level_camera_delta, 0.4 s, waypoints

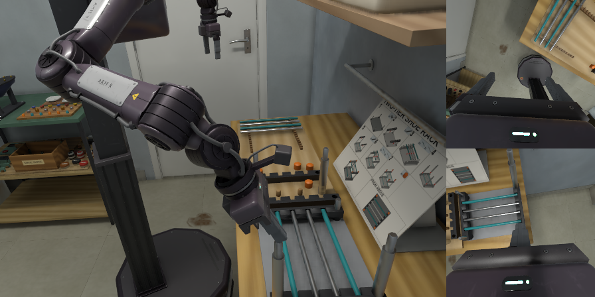R 66 412 405, 49 87 -4, -7 -1 -100, 0. L -69 300 1337, 0 100 0, 39 0 -92, 110. Base. Camera 634, -4 49 87, 100 8 0

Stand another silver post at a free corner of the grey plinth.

R518487534500500500500 L500500500500500500500 B500499500
